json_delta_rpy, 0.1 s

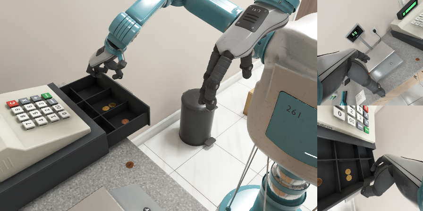R 433 -543 135, -26 -9 -96, 57 -82 -8, 22, tips 17 21 108, 17 73 108, 7 43 74. L 466 -77 373, 0 0 -100, -100 0 0, 96, tips 15 12 123, 21 -106 124, 4 -106 125. Camera 814 126 652, -51 -56 -65, -74 67 0

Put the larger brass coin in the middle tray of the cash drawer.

{"right": {"position": {"x": 0.3, "y": 0.1, "z": 2.6}, "grip": 0.24}}
